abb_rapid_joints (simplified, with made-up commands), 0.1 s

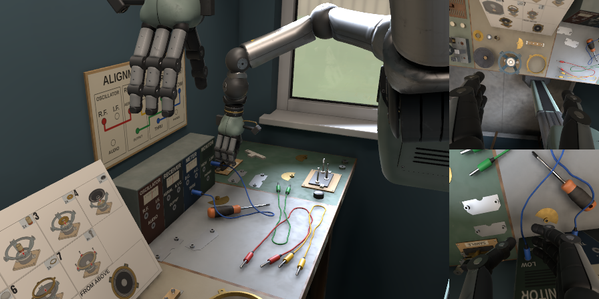R joints 102 51 -122 93 -64 4 48, 558 -357 123, 7 -1 -100, 12 99 0, 26, tips 0 -23 145, 23 21 146, 0 20 146, -23 21 146. L joints -10 141 40 118 -78 54 -122, 402 273 493, 0 0 -100, 0 -100 0, 126, tips 0 76 145, 23 -74 147, 0 -74 147, -23 -74 147. Torso joints 842. Base. Camera 139 767 622, 34 -87 -37, -93 -36 0
T_ROB_R: MoveAbsJ [101.9,51.0,-122.1,92.7,-64.1,3.6,48.1], v10, fine, tool0;
T_ROB_R: g_MoveTo 25.9;
T_ROB_R: Set_thumb [0.0,-23.2,145.2];
T_ROB_R: Set_index [23.0,20.9,146.4];
T_ROB_R: Set_middle [0.0,20.4,146.5];
T_ROB_R: Set_ring [-23.0,21.4,146.3];
T_ROB_L: MoveAbsJ [-9.9,141.4,40.4,117.9,-77.8,53.6,-121.8], v10, fine, tool0;
T_ROB_L: g_MoveTo 126.1;
T_ROB_L: Set_thumb [0.0,75.7,144.9];
T_ROB_L: Set_index [23.0,-74.1,146.5];
T_ROB_L: Set_middle [0.0,-74.1,146.5];
T_ROB_L: Set_ring [-23.0,-74.1,146.5];
Set_torso [842.5];
Set_base [0.0,0.0,0.0];

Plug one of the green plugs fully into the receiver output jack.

T_ROB_R: MoveAbsJ [103.4,57.3,-120.1,102.2,-68.5,0.3,62.9], v400, fine, tool0;
T_ROB_R: g_MoveTo 27.3;
T_ROB_R: Set_thumb [0.0,-23.4,145.0];
T_ROB_R: Set_index [23.0,22.2,146.4];
T_ROB_R: Set_middle [0.0,20.9,146.4];
T_ROB_R: Set_ring [-23.0,21.1,146.5];
T_ROB_L: MoveAbsJ [-9.9,141.6,40.4,117.6,-77.9,53.8,-122.1], v20, fine, tool0;
Set_base [0.0,-0.1,0.0];
